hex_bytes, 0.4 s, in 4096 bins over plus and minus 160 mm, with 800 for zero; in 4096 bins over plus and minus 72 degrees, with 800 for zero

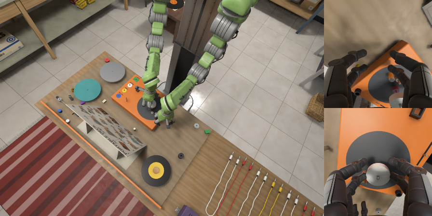R 12 995 509, 0 100 0, 31 0 95, 41, tips 18 -29 146, 18 29 146, -18 32 147, -18 -32 147. L 108 1012 388, 0 100 0, -99 0 -12, 46, tips 18 31 146, 18 -31 147, -18 -31 146, -18 31 146. Base. Camera 1114, 9 90 43, 100 -10 0

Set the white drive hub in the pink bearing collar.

8037FF875800800800AB180080080080080080080080080080080C7F3800800800800800800A1D800800800800800800800800800800800800800800800
